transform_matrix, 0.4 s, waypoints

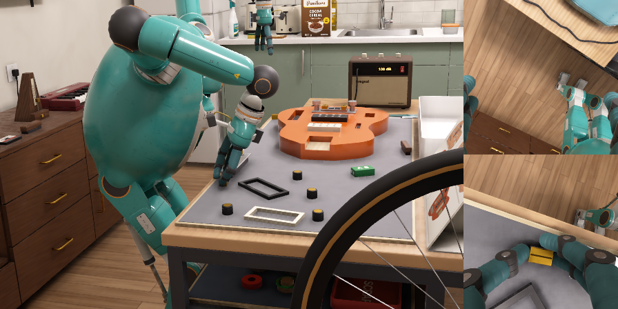R 263 -521 892, -42 5 -91, -21 97 15, 16, tips 0 -20 146, 12 7 147, -12 19 147. L 289 452 1054, 0 0 -100, 34 -94 0, 126, tips 0 75 145, 12 -74 147, -12 -74 147. Base. Camera 468 -1771 1324, -14 95 -29, 99 13 -4
right matrix: -0.884 -0.212 -0.417 0.263 -0.255 0.966 0.049 -0.521 0.392 0.149 -0.908 0.892; gripper: 0.016; thumb: 0.000 -0.020 0.146; index: 0.012 0.007 0.147; middle: -0.012 0.019 0.147
left matrix: 0.939 0.345 0.002 0.289 0.345 -0.939 -0.002 0.452 0.001 0.003 -1.000 1.054; gripper: 0.126; thumb: 0.000 0.075 0.145; index: 0.012 -0.074 0.147; middle: -0.012 -0.074 0.147
base: 0.000 0.000 0.000

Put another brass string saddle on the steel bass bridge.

right matrix: -0.886 -0.203 -0.416 0.263 -0.247 0.968 0.052 -0.521 0.392 0.149 -0.908 0.892; gripper: 0.000; thumb: 0.000 -0.008 0.141; index: 0.012 0.000 0.143; middle: -0.012 0.009 0.143
left matrix: 0.939 0.343 0.003 0.289 0.343 -0.939 -0.003 0.452 0.002 0.003 -1.000 1.055
base: 0.000 0.000 0.001
